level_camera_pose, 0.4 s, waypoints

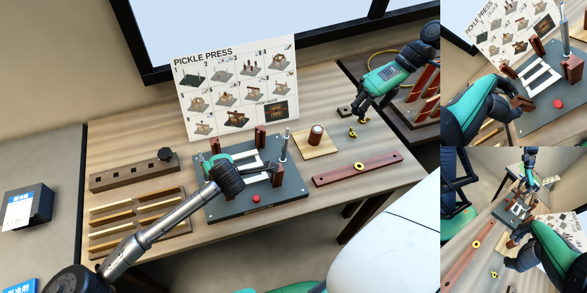R 363 599 527, 0 100 0, -96 0 -28, 43, tips 15 18 125, 24 76 126, 6 76 126, -10 40 66, -22 39 60. L -46 675 367, -3 100 -2, 21 -2 -98, 29, tips 15 -25 125, 24 -69 125, 6 -69 126, -10 -42 56, -22 -42 51. Base. Camera 796, -8 81 58, 100 10 0
R591650382500600500404500472043t500500500i500500500m500500500r500500500l500500500 L489669342497600498521498402029t500500500i500500500m500500500r500500500l500500500 B500500500

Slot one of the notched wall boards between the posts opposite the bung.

L489663342497600498521499402042t500507500i500494500m500493499r500502506l500503507
